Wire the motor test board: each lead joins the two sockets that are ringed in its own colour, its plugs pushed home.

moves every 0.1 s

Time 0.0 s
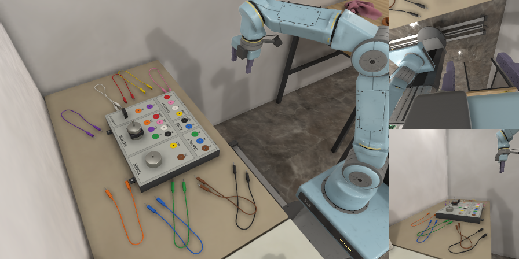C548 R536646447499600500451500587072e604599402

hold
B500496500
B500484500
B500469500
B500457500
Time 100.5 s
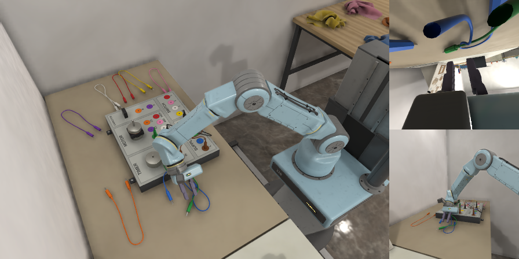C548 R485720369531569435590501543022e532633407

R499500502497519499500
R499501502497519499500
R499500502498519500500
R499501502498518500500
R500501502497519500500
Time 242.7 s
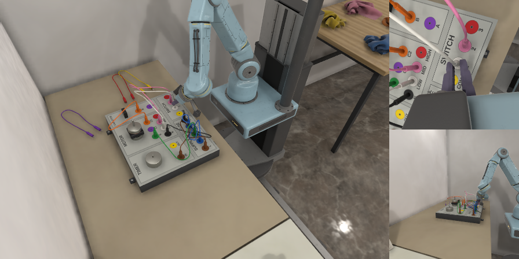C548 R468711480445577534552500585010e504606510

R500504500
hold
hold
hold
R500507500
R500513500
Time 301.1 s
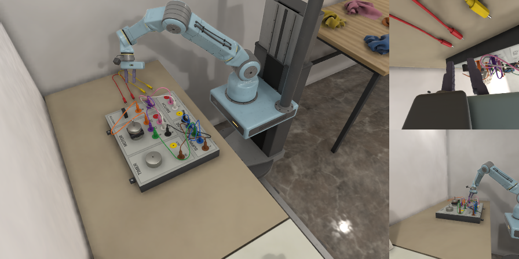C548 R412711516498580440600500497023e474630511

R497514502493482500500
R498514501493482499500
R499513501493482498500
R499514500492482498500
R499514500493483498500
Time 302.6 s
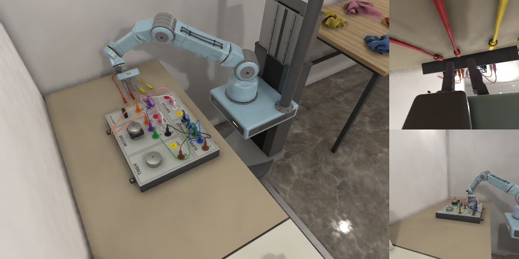C548 R412724513533567433589500545023e461648525

R503513492500501500500
R503512495
R502508498
hold
R500501500
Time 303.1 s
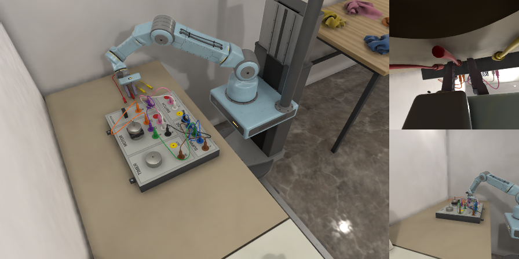C548 R413728512533567433590500544023e460649523

R500500500500500500477
hold
hold
hold
hold
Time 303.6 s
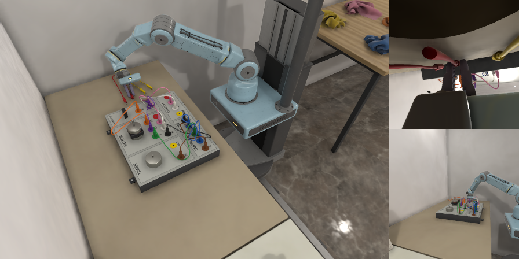C548 R413728512533567433590500544009e460649523

hold
hold
hold
R500496500
R500491501500500501500
R501482501503503502500
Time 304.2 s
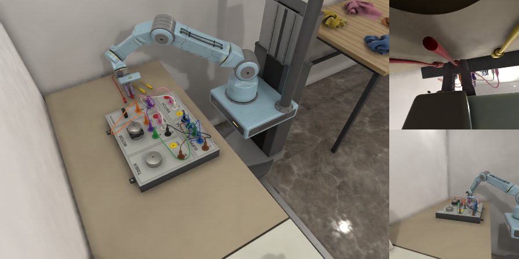C548 R413726512532567433590501544010e461648523

R502474501506506502500
R505469500509509503500
R508467498511512504500e528463474
R510466496513513504500
R510468495514513504500
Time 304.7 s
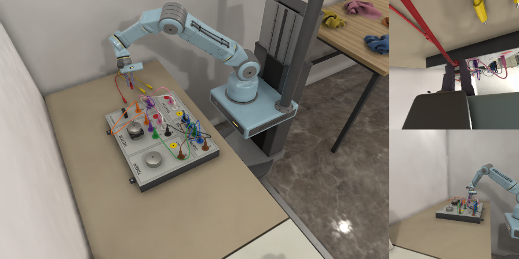C548 R416710511516579441596500527009e473631513

R510469495514514503500
R511469493514514502500
R514470490514513502500
R516473487514513501500
R519477484514513500500
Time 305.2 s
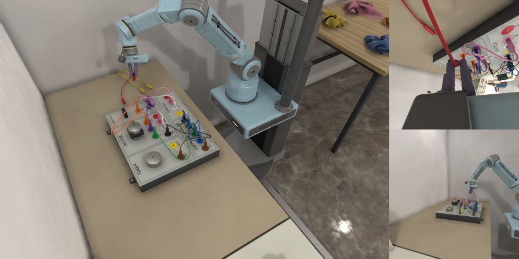C548 R423694506500592462600501502010e494616499

R521481481514513499500
R522485480513513499500
R523489478513513498500
R523492477514514497500e530500469
R523494476514514496500e528504467
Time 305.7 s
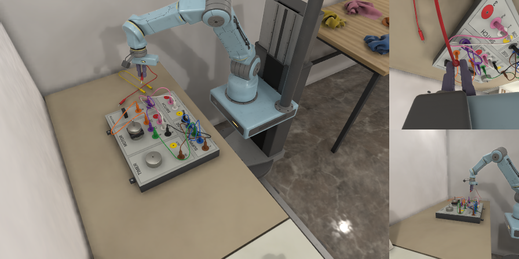C548 R436686495497599487597500477010e513611485

R522497476513513496500e523508468
R522499477513513495500
R522501476513513495500
R521503476512513494500
R520507476512514493500
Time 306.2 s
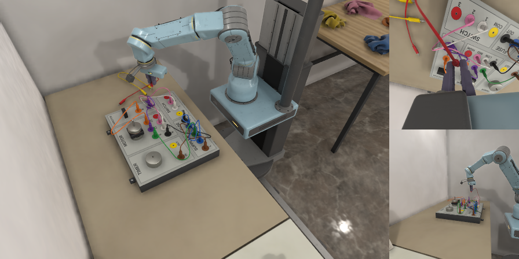C548 R448686482506599511588500453010e524617468

R518511479512514492500
R516516481511513492500
R513520483511513492500
R510523485511514491500
R507525488510513490500
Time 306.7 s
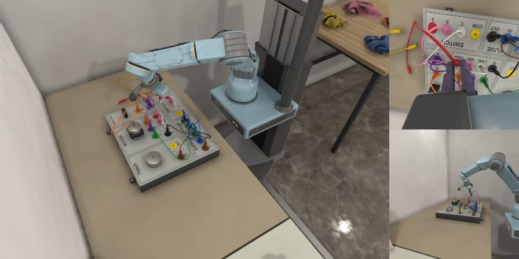C548 R456695472526592529573501432010e522630454

R505527491509513490500
R501527493508514489500
R490522495508514489500
R480515497507513489500
R480508499506510491500
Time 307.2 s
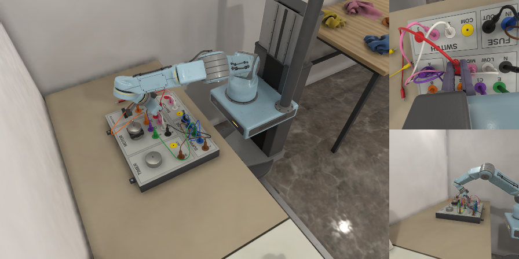C548 R453707468551579533554500416010e505645451

R485502500504507494500
R491500499502504497500
R495501500
R499500500
hold
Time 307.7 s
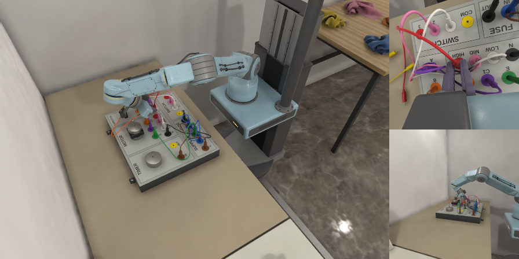C548 R448708468558575532548500413010e497648454

hold
R499501500499500499500
R499503499
R499504500
R500505500
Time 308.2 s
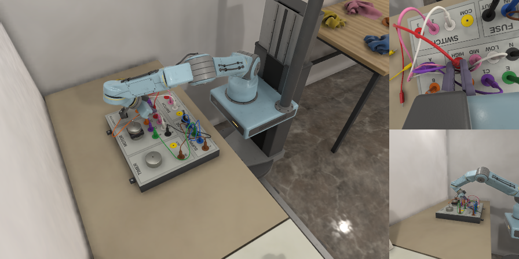C548 R448709468559575532549499413010e497649454

R499506500
R499507499
R500505500
hold
hold
hold
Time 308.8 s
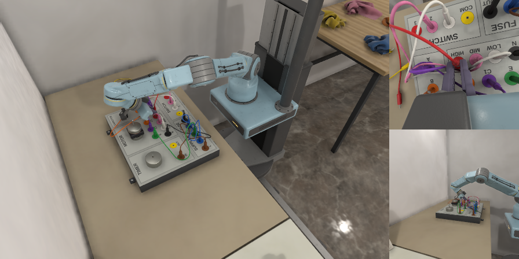C548 R448711468559575531549499413010e496650453

R500495500
R500490500
R500489500
R500490500
R499488500
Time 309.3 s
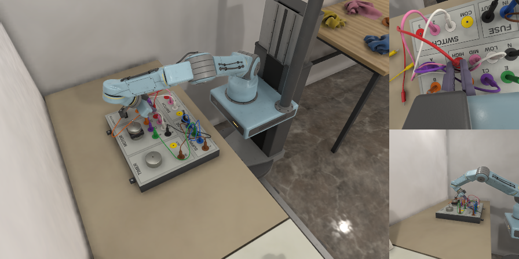C548 R448707468558575532548499413010e497648455

R500486500
R500486500
R500485500
R499486500
R498487499
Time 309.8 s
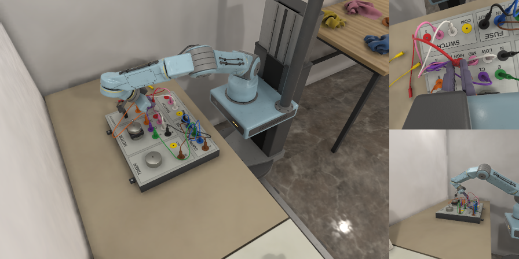C548 R448699468558575531548499413010e497643458

R495489497
R493494495
R493502494
R495510496
R497514498
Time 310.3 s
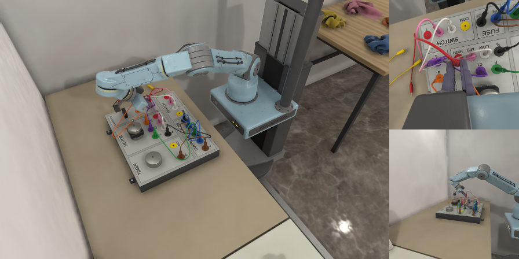C548 R445698466559575532548499413010e494644459

R499514499
R500514500
R500515500
R501515500
R502514501
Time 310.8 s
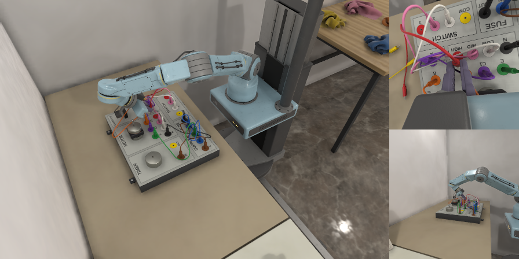C548 R445706466559575532548499412010e494649456

R505509504
R508505506
R508501505
R505500503
hold
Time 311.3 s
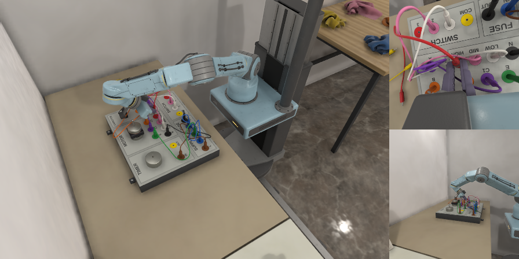C548 R448709468559575532548499413010e496649454

hold
hold
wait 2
R503501502500500498500
R505502503500500496500
R503503501501500496500
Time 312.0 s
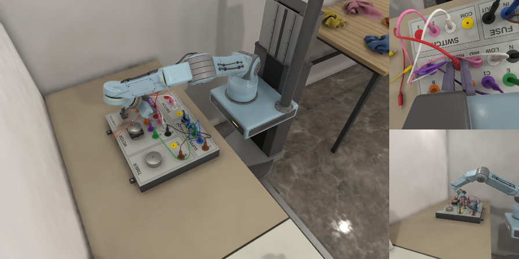C548 R449709469561573532548497413010e496649454

R500503499502500496500
R500504500
R500504501
R500504500
R500505500
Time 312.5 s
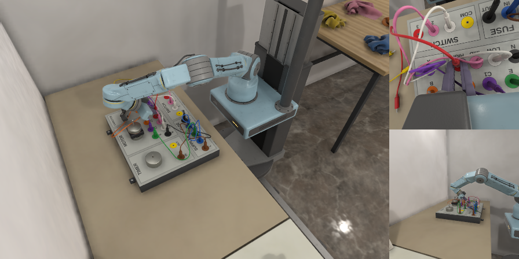C548 R449711468563570533548498413010e494650455

R501505500
R501505500
hold
hold
hold
R499501500499500502500
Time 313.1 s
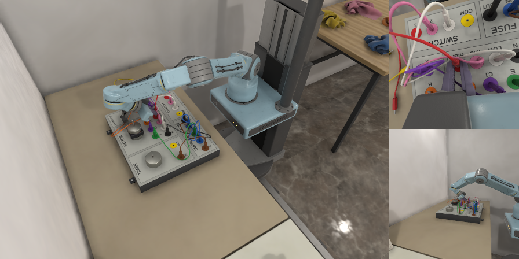C548 R449712468563570533548498412010e494652454

R499502500497500505500
R498502499496500507500
R498502499496500508500
R497503499496500509500
R498503499496500509500
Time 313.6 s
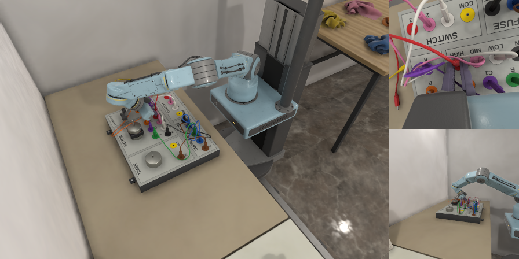C548 R449713468555579528548498413010e499651451

R498503499497500506500
R498502499
hold
hold
R499506499501500500500
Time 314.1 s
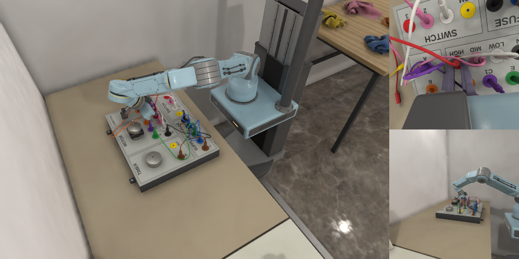C548 R448714468551582526548498413011e500650450

R500510500503500499500
R500511500503500499500
R500509500
R500506500
R500502501
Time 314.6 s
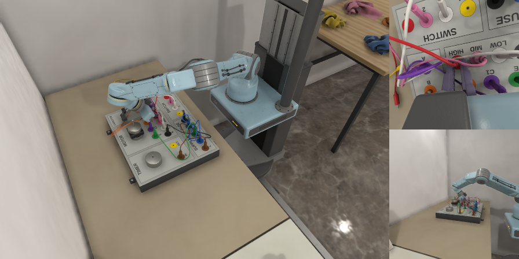C548 R448715468553580528548499412011e499652450

hold
hold
R500502501501500500510
R500502501501500500509
hold
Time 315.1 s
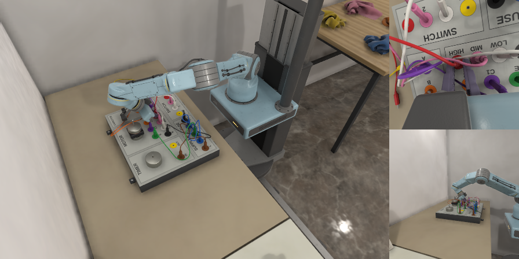C548 R448715468553580528548499412020e499652450

R501501500
hold
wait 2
R500499500
R498496500
R494490499499497501500
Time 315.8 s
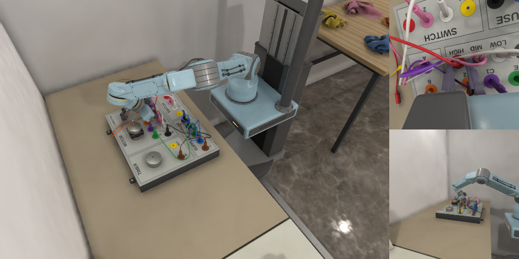C548 R448714468552580529548500412020e499652450

R491484499497493504503
R491481499495489507500
R491481500494487509500
R492481503493486510500
R493480505492486510500
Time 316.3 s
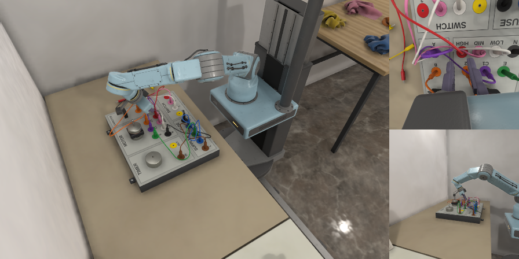C548 R443705468535589529565499424023e505643452

R494480506492486509500e517480505
R494481507491485508500
R494482508491485508500
R495482510491486507500
R494485512490486506500
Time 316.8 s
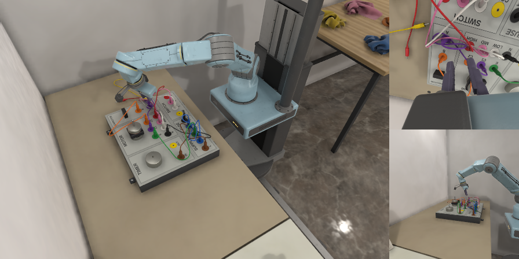C548 R440694473514597520583500445023e513631458

R493487515489485506500
R492490516489485506500
R492492517489486505500
R491494518489486504500
R492496519489486503500
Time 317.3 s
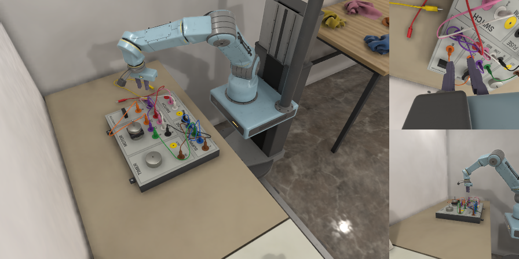C548 R435689482501600501595500470023e514619471

R491498519488486503500
R491500519488485503500
R491501519488485502500
R492502518488486501500
R492505518488486500500
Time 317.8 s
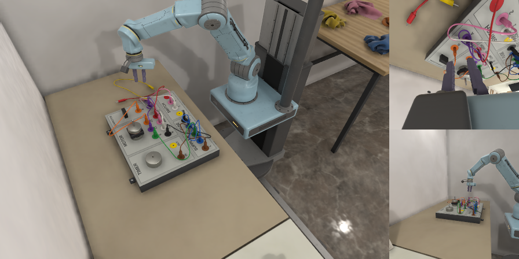C548 R431689492499598478600500497023e507613487

R492507517488486499500
R492510516488485498500
R493512515488485498500
R494515514487485498500
R495517512488486497500
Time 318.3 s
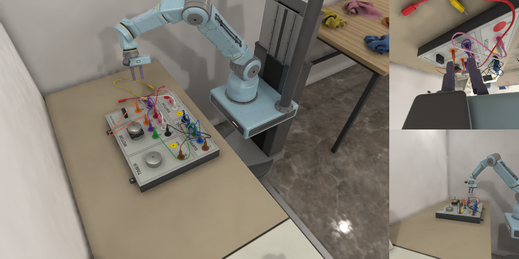C548 R427695500510590458597500525023e493616501

R496518509489486496500
R497519507489485496500
R498520507489485495500
R498521506489486494500
R498521505489486494500
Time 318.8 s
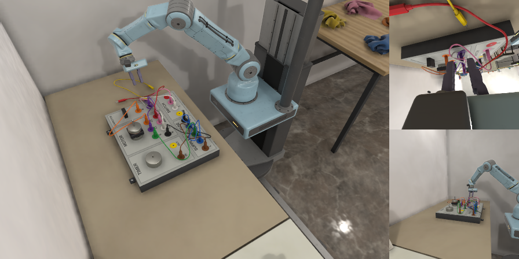C548 R425705504531578446587500550023e477627511

R498521505489485493500
R498521504490485493500
R498521504491486492500
R499520503491486492500
R499520502492486492500
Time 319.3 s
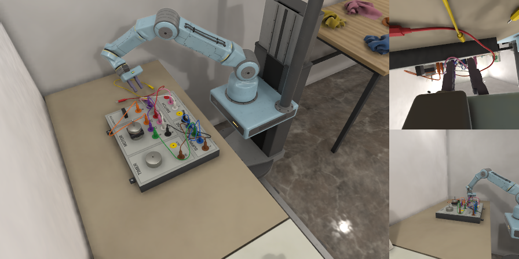C548 R424716507556561445570501572023e463643522

R500517501494488493500
R501511500496492495500
R501506500498496497500
R500503499
hold
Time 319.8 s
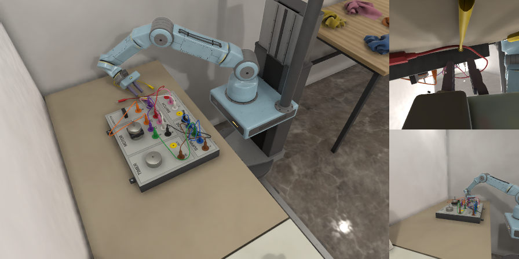C548 R424722507568553449560500580023e458653526

hold
hold
R507502499500500500495
R513504497
R514508495
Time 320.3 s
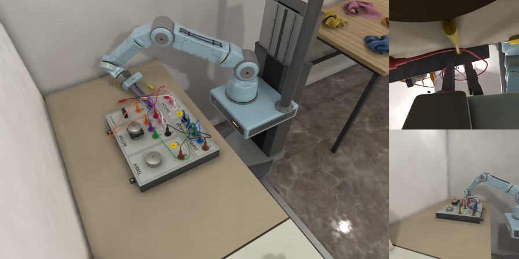C548 R427723506568553449560500580018e459651525

R511513495
R507512496500499500500
R503508498
R501504499
hold
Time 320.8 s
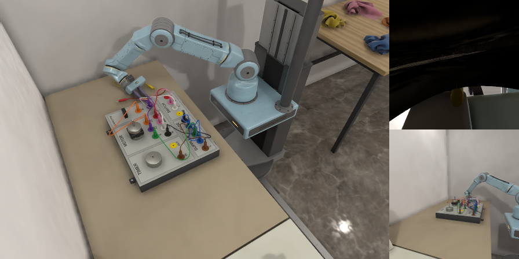C548 R430728505568553450559500581018e459651522

R500501500500500500482
hold
hold
hold
hold
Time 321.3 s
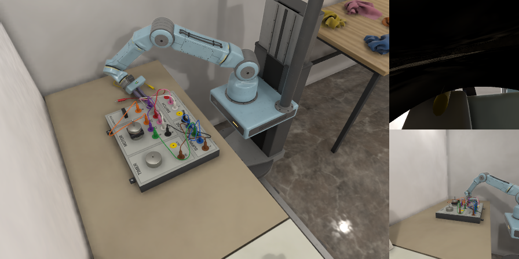C548 R430728505569553450559500581011e459652522

hold
hold
hold
R499496499
R499490500500500501500
R500479500502500504500e509482493
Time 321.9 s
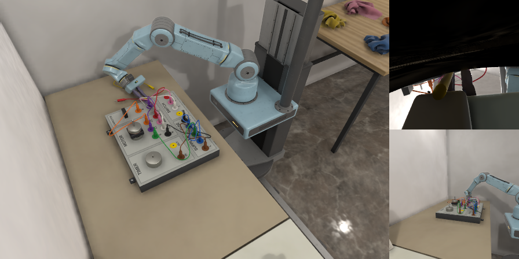C548 R430726505568553450559501581011e460650523

R501470499505499507500
R503464495508497511500
R505461494510496514500
R508461493510495515500
R509462492510495515500
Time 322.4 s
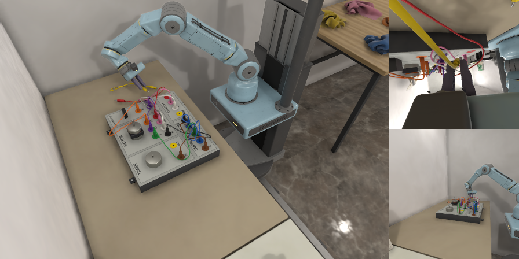C548 R432707502557573462555501584011e474630514

R511464490510496515500
R513465488510496516500
R518469485510496516500
R522474481510496516500
R525480478509496517500
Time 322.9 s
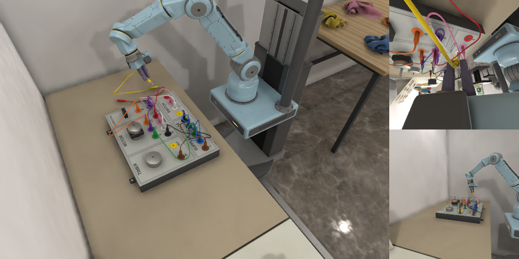C548 R441689495534592481548501588011e498611506

R527486477509496517500
R528492476508496516500
R529496476508496516500
R530500476508495517500
R530504476508495517500
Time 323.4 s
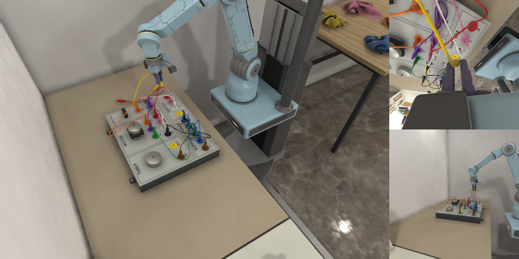C548 R457686482504600498541501591011e524599506

R528510477508496517500
R526515479507496518500
R522521483507496518500
R519526486506496517500
R515528489505497516500
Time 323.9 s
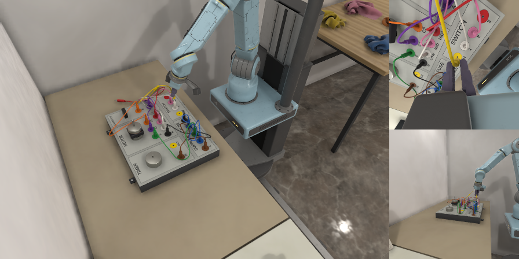C548 R470695472471595510533500594011e536597506

R512527492505497515500
R509523495504497513500
R506519497503498511500
R504512499502499507500
R501506500
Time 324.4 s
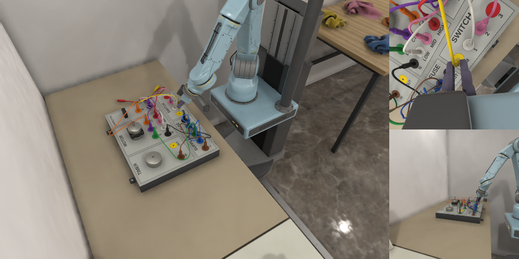C548 R474707470450585515528500596011e540600494

R500502500
hold
hold
hold
R500503501
